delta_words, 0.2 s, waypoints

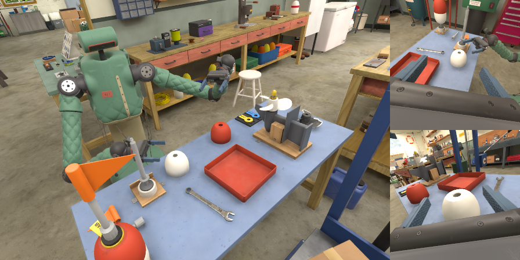R -224 651 772, 99 2 -10, -10 0 -99, 110. L 41 460 1005, -50 37 -78, -80 15 58, 110. Base. Camera 776, -5 57 82, 100 9 0

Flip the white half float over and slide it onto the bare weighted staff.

R right 8 down 6 tipaway 0 L right 0 tipaway 0 B500500500
